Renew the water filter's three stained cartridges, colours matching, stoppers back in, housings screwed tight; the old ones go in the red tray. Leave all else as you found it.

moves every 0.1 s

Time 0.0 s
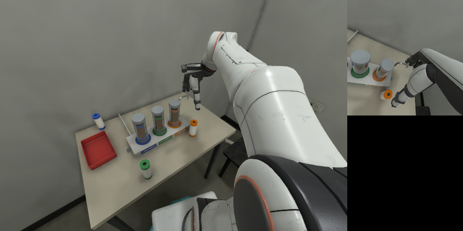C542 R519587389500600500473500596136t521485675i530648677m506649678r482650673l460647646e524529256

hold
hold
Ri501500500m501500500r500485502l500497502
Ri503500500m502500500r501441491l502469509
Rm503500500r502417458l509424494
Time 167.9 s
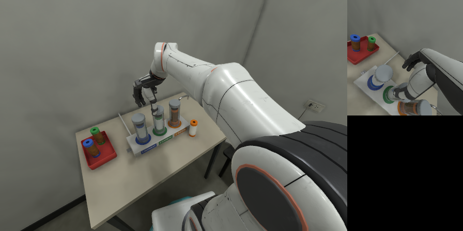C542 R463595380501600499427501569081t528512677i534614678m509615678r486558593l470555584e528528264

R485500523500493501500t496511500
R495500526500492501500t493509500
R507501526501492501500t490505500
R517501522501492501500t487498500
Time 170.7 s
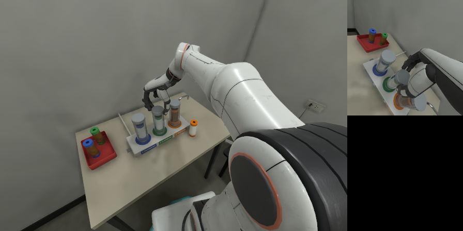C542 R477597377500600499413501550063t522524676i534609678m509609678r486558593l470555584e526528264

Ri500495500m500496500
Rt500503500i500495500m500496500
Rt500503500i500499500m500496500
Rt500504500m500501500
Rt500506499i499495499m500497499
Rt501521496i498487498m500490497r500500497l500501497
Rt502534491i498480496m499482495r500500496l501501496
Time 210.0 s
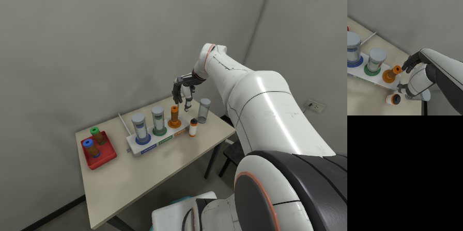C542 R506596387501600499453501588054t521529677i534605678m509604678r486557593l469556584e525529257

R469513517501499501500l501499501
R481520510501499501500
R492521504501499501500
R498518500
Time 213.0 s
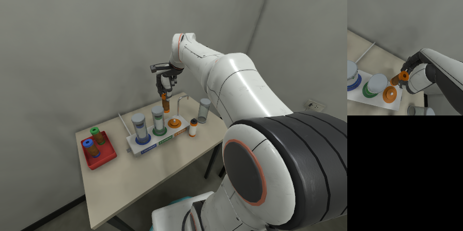C542 R483590397501600499455501589029t521543676i534594678m508593678r486558581l469558573e525528270

R448494509
R447498504501502501500
R447501500501502501500t503537486r499502499
R449504494501502501500
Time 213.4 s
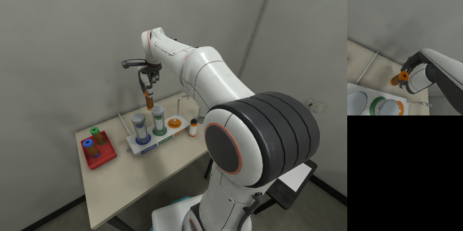C542 R460588400501600499458502591029t521543676i534594678m508593678r486560580l469559572e521528279

R450505489501502501500
R452506483501502501500
R454507477501502501500
R457509471500502501500
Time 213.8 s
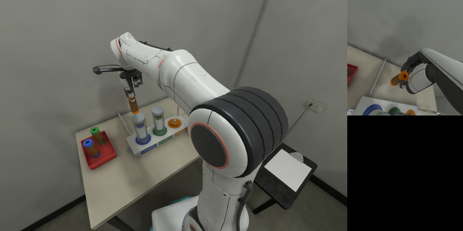C542 R442591395501600499461501592029t520543676i534594678m508593678r485561580l469559572e517529282

R461510466500502501500
R466510462500502501500
R470509459500502501500
R474510455499502501500
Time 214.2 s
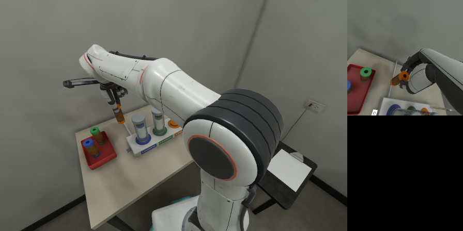C542 R423596378500600500465500594029t520543676i534594678m508593678r485561580l469559572e515529279

R478510453499502501500
R483510453499502500500
R486510453499502500500
R490510456
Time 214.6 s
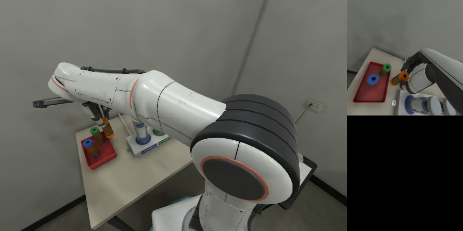C542 R414601357500600500468500595029t520543676i534594678m508593678r485561580l469559572e518528274

R494509462499501500500
R497508471499501500500
R499508480
R500507488
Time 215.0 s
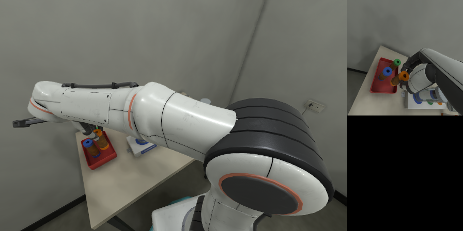C542 R412605344500600500469500595029t520543676i534594678m508593678r485561580l469559572e520528272

R501507494499501500500
R501504498
R501501500499500500500
Rt505537486i497479493
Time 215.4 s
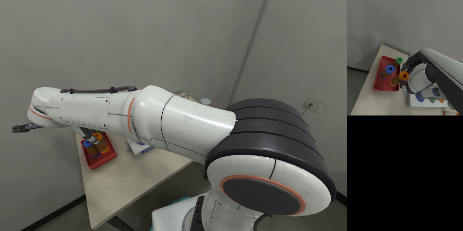C542 R412608342500600499470501595029t520543676i534594678m508593678r485561580l469559572e520528272

hold
R501501500
R501509500
R502518500
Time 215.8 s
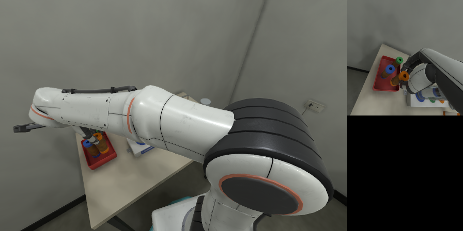C542 R412609343500600499470501595029t520543676i534594678m508593678r485561580l469559572e520528272

R502519500
R501515500
R501511499
R501509499
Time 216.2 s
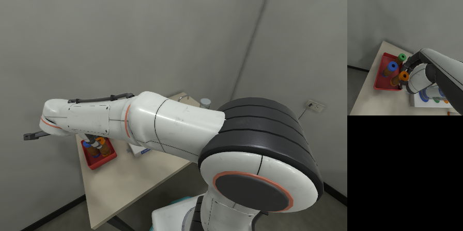C542 R412617342500600499470501595029t520543676i534594678m508593678r485561580l469559572e519528273

R501506500
R501504500
R501503500
R501503500
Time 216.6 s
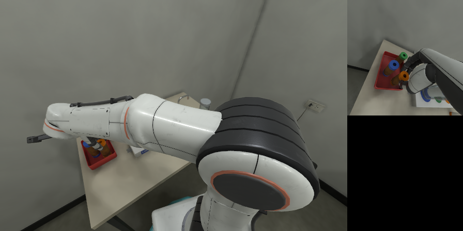C542 R412619342500600499470501595029t520543676i534594678m508593678r485561580l469559572e518528273

hold
hold
Rt504529491i497484496m501486495
Rt501510498i499495499m500495499
Rt500499500i500501500m499500500
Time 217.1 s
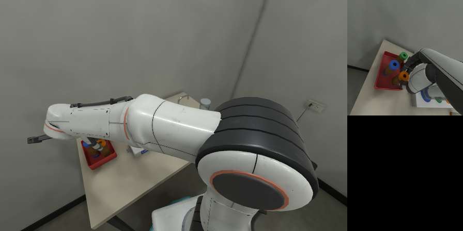C542 R412620342500600499470501595030t520542677i534594678m508594678r485561580l469559572e518528273

Rm499501500
Rt500499500i500502500m500502500
Rt500499500i500502500m500503500
Rt500494500i500506500m500506500r500499502l500499502
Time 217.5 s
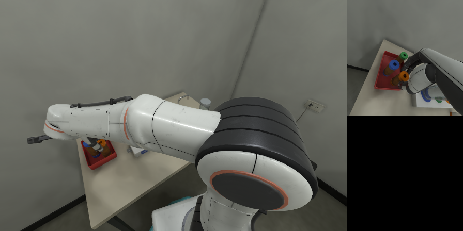C542 R412620342500600499470501595035t520539677i534596678m507596678r485561580l469559572e518528273

Rt501487499i500511500m501510500r500500505
Rt501490500i500508500m501507500r500497508l501498507
Ri500502500r500499504l501499505
Ri500499500r501496506l502497505
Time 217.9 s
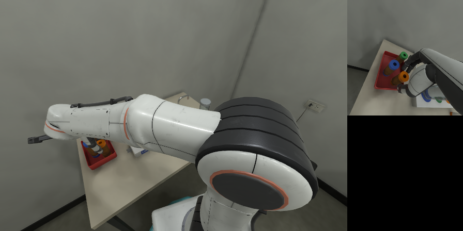C542 R412620342500600499470501595056t521528677i534605678m508605678r485559587l469557578e518528273

Rr501498505l501498504
R501497500t500501500l501499504
R501485500r500500503
R501471500r499501502l500500502
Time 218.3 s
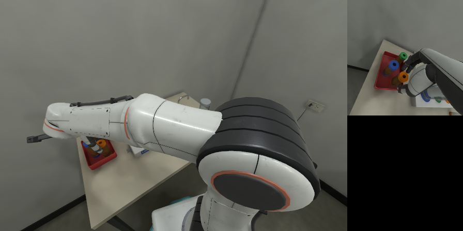C542 R412619342500600499470501595055t521528677i534605678m508605678r486557592l470555583e519528272

R502457501l500500502
R505451503
R514452510
R525460517
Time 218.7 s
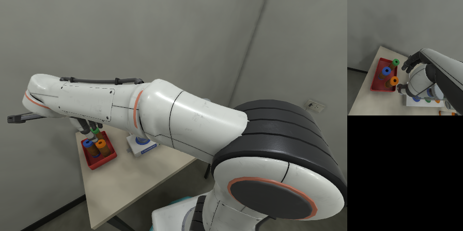C542 R413601343500600499470501595055t521528677i534605678m508605678r486557594l470555585e523528271

R536468524
R542478525
R546485526
R548489525
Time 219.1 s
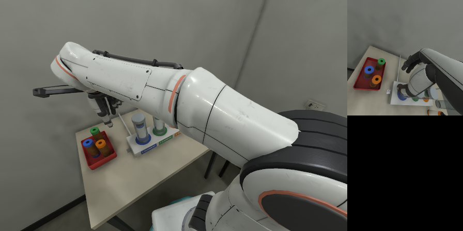C542 R431588355499600499470501595055t521528677i534605678m508605678r486557594l470555585e531528266

R550492523
R550494522
R551496520
R552498519
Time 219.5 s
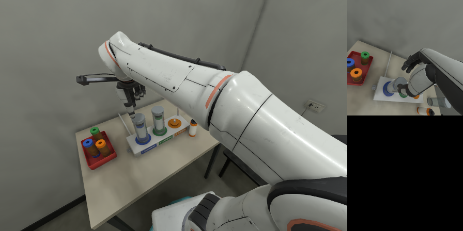C542 R450585363499600499470501595055t521528677i534605678m508605678r486557594l470555585e536529258

R552499518
R552500517
R553501515
R552503513
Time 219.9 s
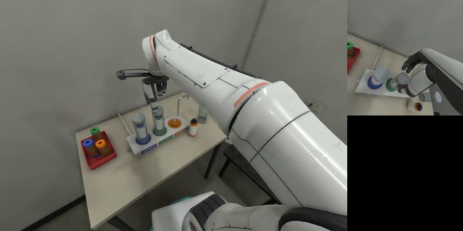C542 R475585372499600499470501595055t521528677i534605678m508605678r486557594l470555585e535530249

R552505511
R554506510
R553508508
R553511507
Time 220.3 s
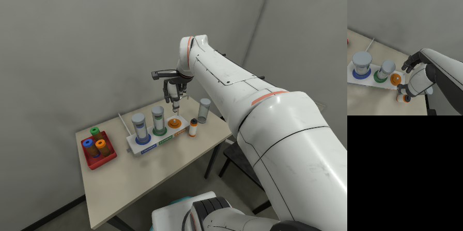C542 R498588376499600499470501595055t521528677i534605678m508605678r486557594l470555585e529531245

R552515505
R550519504
R541524501
R531528500
